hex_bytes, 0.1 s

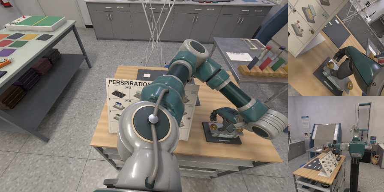R 354 541 272, 2 100 -1, -18 1 98, 37, tips 15 21 124, 24 73 125, 6 73 125, -10 40 65, -21 39 59. Base. Head -86 50. Camera 639, 0 77 64, 100 0 0

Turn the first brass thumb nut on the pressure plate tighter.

7177D57E183D7CD814996800800800800800800800800800800800800800800800800800800800800
